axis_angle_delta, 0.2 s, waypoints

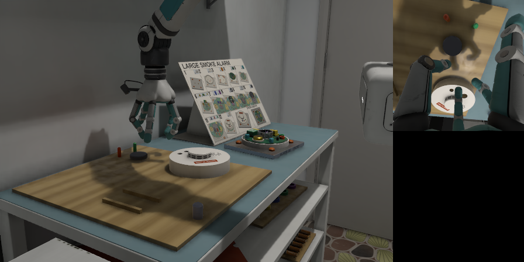R 664 -199 85, -1 0 -100, -81 -59 1, 59, tips 0 -37 147, 111 -36 131, 22 31 146, -22 30 146, -112 -37 130. Base. Camera 187 655 326, 38 -90 -23, -92 -39 0

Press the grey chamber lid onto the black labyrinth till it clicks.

position: 3.9 1.3 -1.7; rotation: 0.09 -0.13 -0.99 2.3; gripper: 5.9; thumb: 0.0 0.0 0.0; index: 0.2 -0.1 -0.2; middle: 0.0 0.0 0.0; ring: 0.0 0.0 0.0; little: 0.0 0.0 0.0
base: 0.0 0.0 0.0
